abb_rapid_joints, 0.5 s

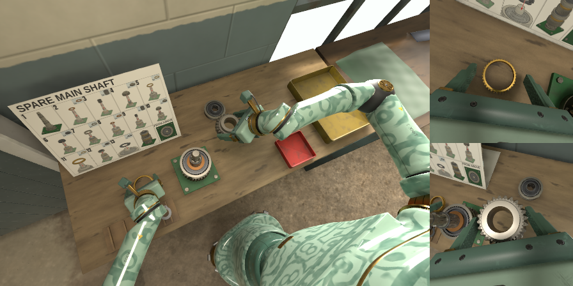R joints 93 30 -87 110 79 -88 -92, 554 -50 192, 55 21 -81, 37 -93 1, 89. L joints 68 56 -82 104 54 -66 -99, 575 289 44, 59 0 -81, 0 -100 0, 92. Torso joints 289. Base. Camera 369 205 783, 25 -28 -93, -56 -82 10
T_ROB_R: MoveAbsJ [93.0,30.1,-87.4,110.4,78.6,-87.5,-91.7], vmax, fine, tool0;
T_ROB_R: g_MoveTo 89.2;
T_ROB_L: MoveAbsJ [68.1,56.0,-81.9,104.3,54.0,-65.9,-99.2], vmax, fine, tool0;
T_ROB_L: g_MoveTo 91.9;
Set_torso [288.5];
Set_base [0.0,0.0,0.0];

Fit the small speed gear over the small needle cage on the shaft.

T_ROB_R: MoveAbsJ [100.6,13.9,-85.0,101.2,87.7,-92.6,-89.2], vmax, fine, tool0;
T_ROB_R: g_MoveTo 79.0;
T_ROB_L: MoveAbsJ [68.1,56.0,-81.9,104.4,53.9,-65.9,-99.1], vmax, fine, tool0;
Set_base [-0.1,-0.1,0.0];
